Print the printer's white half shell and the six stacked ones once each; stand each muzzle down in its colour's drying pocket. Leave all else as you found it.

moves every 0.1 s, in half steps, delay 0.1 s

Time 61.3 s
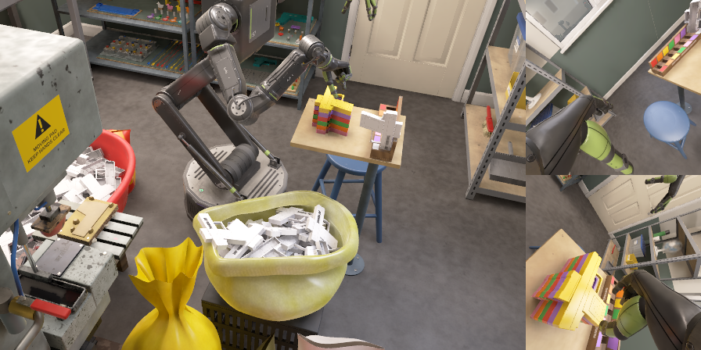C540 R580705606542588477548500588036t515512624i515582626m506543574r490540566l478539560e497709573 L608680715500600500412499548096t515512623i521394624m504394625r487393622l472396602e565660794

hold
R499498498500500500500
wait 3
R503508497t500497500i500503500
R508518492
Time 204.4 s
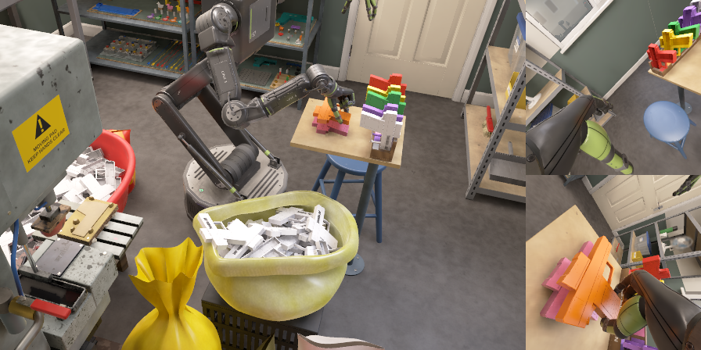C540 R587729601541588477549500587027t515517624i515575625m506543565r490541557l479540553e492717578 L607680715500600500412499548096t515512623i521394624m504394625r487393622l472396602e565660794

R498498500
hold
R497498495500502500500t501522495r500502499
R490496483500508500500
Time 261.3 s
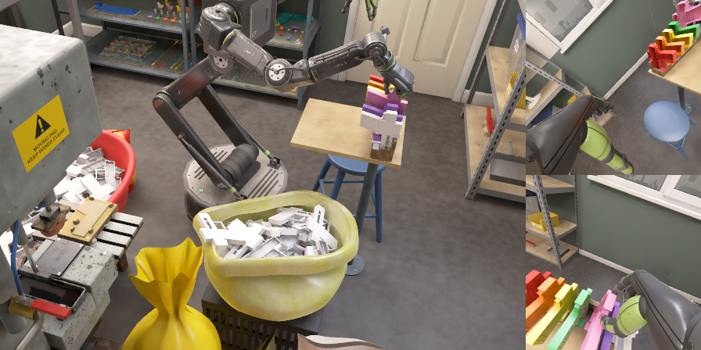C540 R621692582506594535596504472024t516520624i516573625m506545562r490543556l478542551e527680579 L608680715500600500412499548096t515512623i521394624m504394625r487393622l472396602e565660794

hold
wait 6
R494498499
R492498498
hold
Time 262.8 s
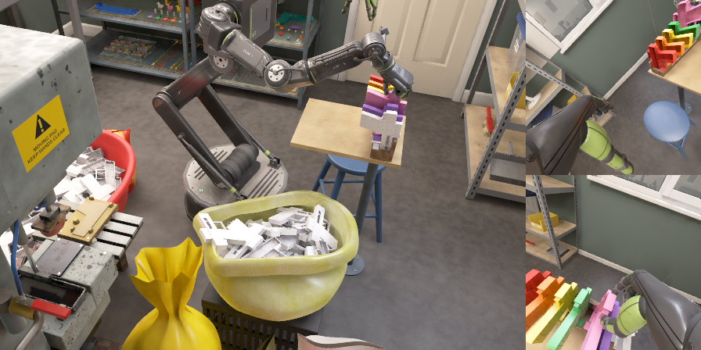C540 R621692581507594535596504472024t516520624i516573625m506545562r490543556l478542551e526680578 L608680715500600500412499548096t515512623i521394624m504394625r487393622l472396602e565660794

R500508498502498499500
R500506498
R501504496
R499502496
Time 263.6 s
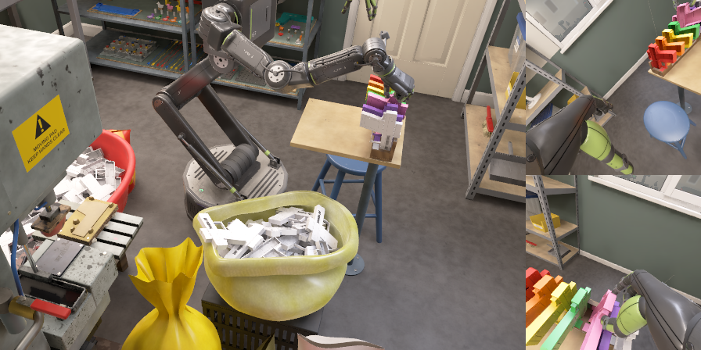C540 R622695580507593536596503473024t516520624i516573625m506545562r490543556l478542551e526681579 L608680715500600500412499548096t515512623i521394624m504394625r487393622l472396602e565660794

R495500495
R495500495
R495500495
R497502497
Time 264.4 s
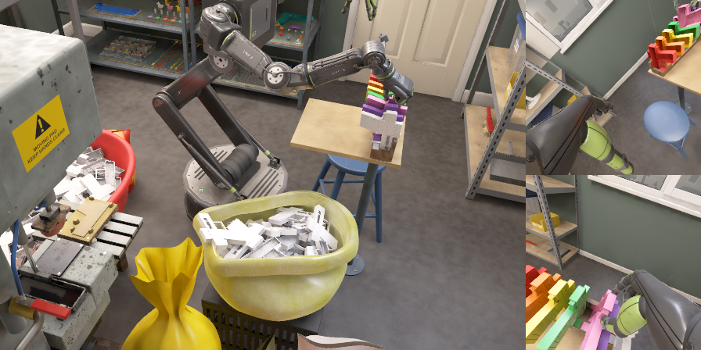C540 R622697579507593536596503473024t516520624i516573625m506545562r490543556l478542551e526682579 L608680715500600500412499548096t515512623i521394624m504394625r487393622l472396602e565660794

R501498513494500501500
R501498511494500501500
R500500510493500502500
R500502510493500502500
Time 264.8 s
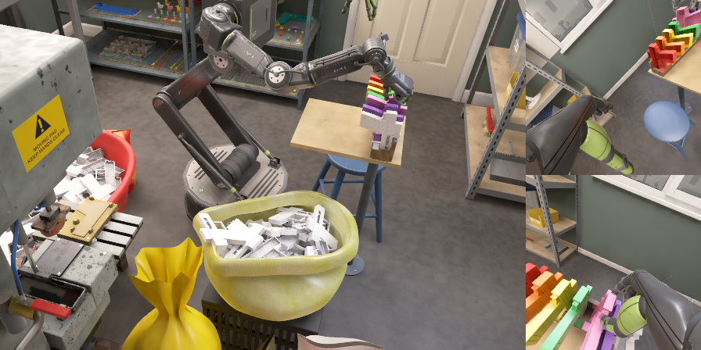C540 R622697582505595531596503473024t516520624i516573625m506545562r490543556l478542551e527682579 L608680715500600500412499548096t515512623i521394624m504394625r487393622l472396602e565660794

R500502508494500501500
R498504508494500501500
R498504510494500501500
R498506510
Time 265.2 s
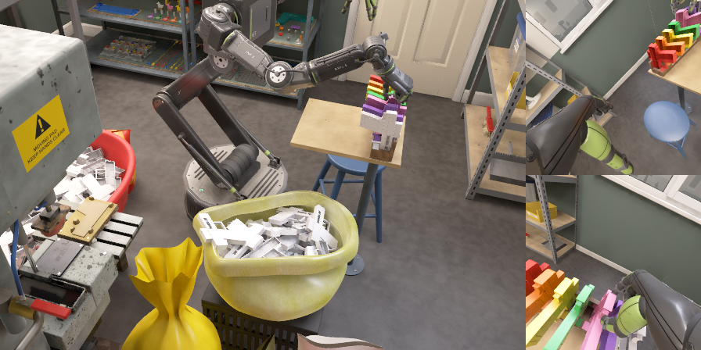C540 R623699584504596526596503473024t516520624i516573625m506545562r490543556l478542551e527682580 L608680715500600500412499548096t515512623i521394624m504394625r487393622l472396602e565660794

R496508507496500499500
R497508505496500499500
R497508503496500499500
R497506503
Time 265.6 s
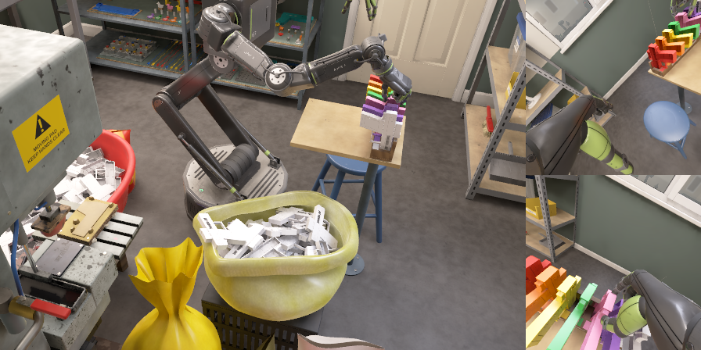C540 R623701585505597523596502473024t516520624i516573625m506545562r490543556l478542551e527684580 L608680715500600500412499548096t515512623i521394624m504394625r487393622l472396602e565660794

hold
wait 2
Rt502514497i501487497
Rt500501500i500499500
Rt500498500i500502500
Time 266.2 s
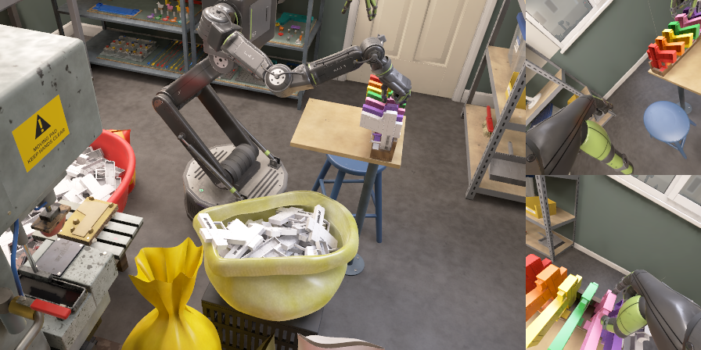C540 R623702586505597523596502473025t516519624i516573625m506545562r490543556l478542551e526685580 L608680715500600500412499548096t515512623i521394624m504394625r487393622l472396602e565660794

Rt499496500i500503500
Rt500493500i500507500m500499502r500499502l500499501
Rt499493500i499507500m500499506r500498504l500498503
Rt499496500i499504500r500497505l501498506
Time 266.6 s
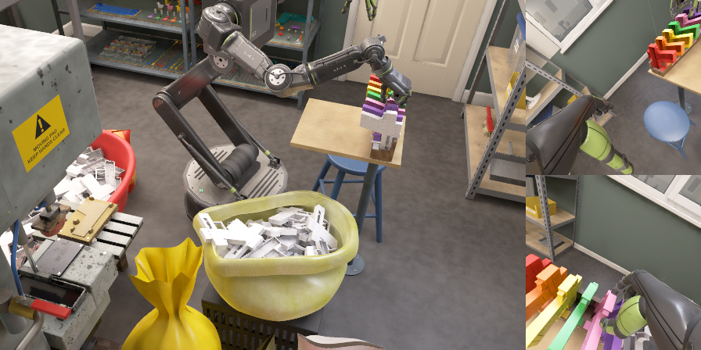C540 R623702586505597523596502473031t516515624i516578625m506544563r490543556l478542551e526685580 L608680715500600500412499548096t515512623i521394624m504394625r487393622l472396602e565660794

Rt499499500m500500506r500499506l500499504
R496492499t500501500m500500506l500500502
R496482499t500501500m500500505r500501503l500500502
R490468500m500500503r500500502
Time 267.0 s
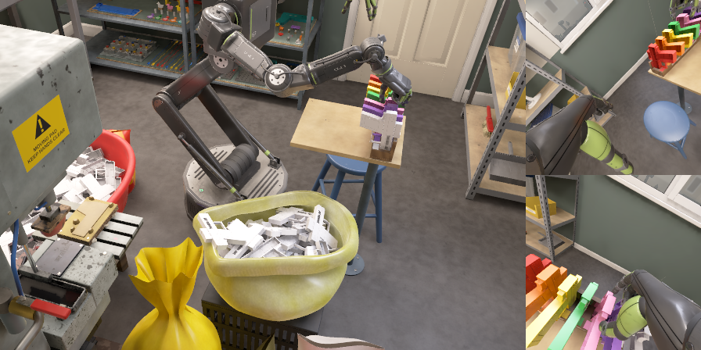C540 R622701586505597523596502473037t515511625i515582625m506543571r490541563l478540556e526685580 L608680715500600500412499548096t515512623i521394624m504394625r487393622l472396602e565660794

R479450501r500500502
R463440501m500500501l501500501
R442440502r500499501
R422450506
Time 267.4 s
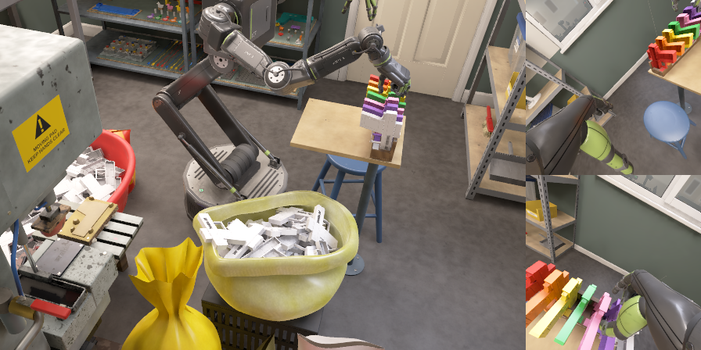C540 R618692586505597523596501473036t515512624i515582625m506543574r490541565l478540558e525682578 L608680715500600500412499548096t515512623i521394624m504394625r487393622l472396602e565660794

R405464508l500499501e448512458
R395478507
R391486508
R392492511
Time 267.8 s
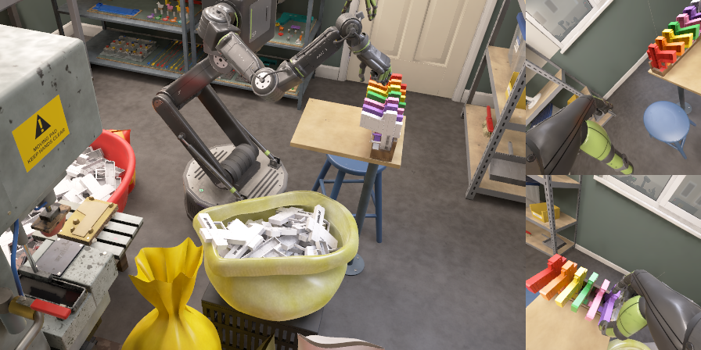C540 R600684587506597522596501472036t515512624i515582625m506543574r490540566l478539559e515684570 L607680715500600500412499548096t515512623i521394624m504394625r487393622l472396602e565660794

R394492511
R411494509e438498468
R437496505e448486471
R460496503
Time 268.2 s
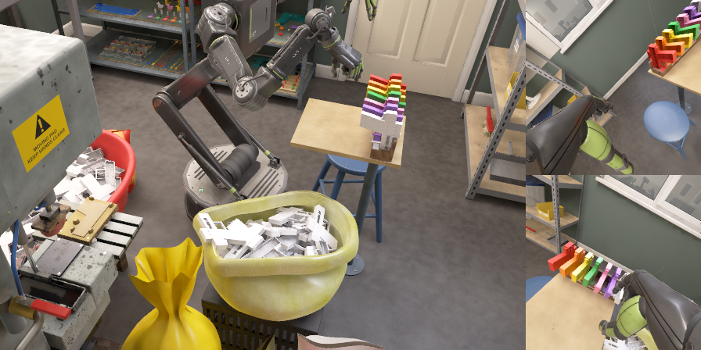C540 R578682589506597522596501472036t515512624i515582625m506543574r490540566l478539560e501688563 L607680715500600500412499548096t515512623i521394624m504394625r487393622l472396602e565660794

R483498502
hold
hold
hold
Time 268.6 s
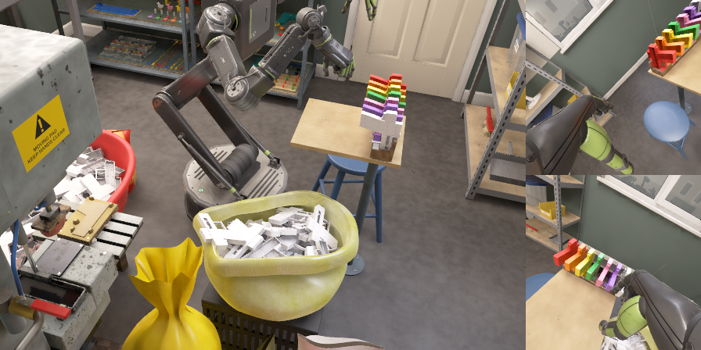C540 R573682590505597523596501472036t515512624i515582625m506543574r490540566l478539560e497687560 L607680715500600500412499548096t515512623i521394624m504394625r487393622l472396602e565660794

hold
hold
hold
hold
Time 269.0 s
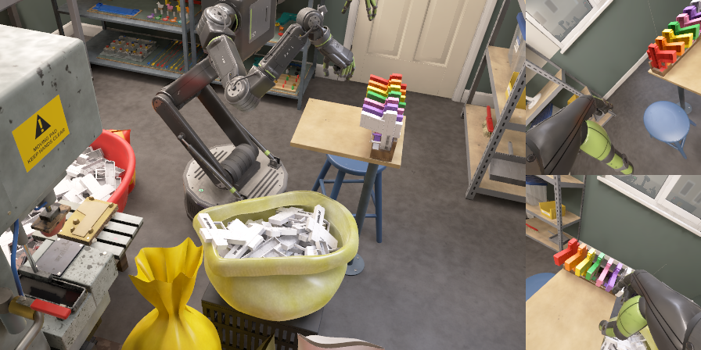C540 R573682590505597523596502473036t515512624i515582625m506543574r490540566l478539560e497687560 L607680715500600500412499548096t515512623i521394624m504394625r487393622l472396602e565660794

hold
hold
hold
hold
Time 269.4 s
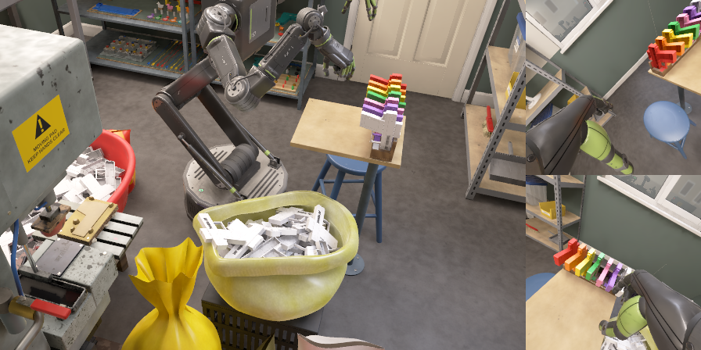C540 R573682590505597523596502473036t515512624i515582625m506543574r490540566l478539560e497687560 L607680715500600500412499548096t515512623i521394624m504394625r487393622l472396602e565660794

done
